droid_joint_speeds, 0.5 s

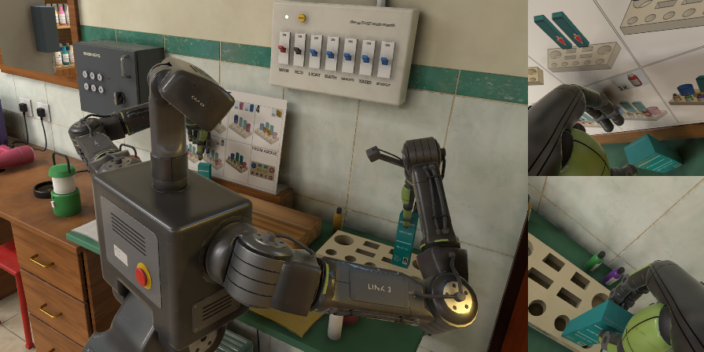R joints 70 41 -38 101 61 -97 26, 537 -208 1063, -1 1 -100, 96 29 -1, 20, tips 15 28 125, 23 63 125, 6 64 125, -10 43 56, -22 41 51. L joints 101 82 -85 101 63 -85 57, 467 509 1039, 0 0 -100, -77 -63 0, 46, tips 15 -16 124, 23 -77 125, 6 -78 125, -10 -40 66, -21 -39 60. Torso joints 387. Base. Camera -384 -651 1559, 65 66 -39, 72 -69 4

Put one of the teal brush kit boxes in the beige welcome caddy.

[0.15, -0.39, -0.18, -0.53, -0.28, 0.16, 0.00, 0.94, 0.000, 0.000, 0.000, 0.000, 0.000, 0.000, 0.000, 0.000, 0.000, 0.000, 0.000, 0.000, 0.000, 0.000, 0.000, 0.00, 0.00, 0.00, 0.00, 0.00, 0.00, 0.00, 0.51, 0.000, 0.000, 0.000, 0.000, 0.000, 0.000, 0.000, 0.000, 0.000, 0.000, 0.000, 0.000, 0.000, 0.000, 0.000, 0.000, 0.000, 0.000, 0.000]
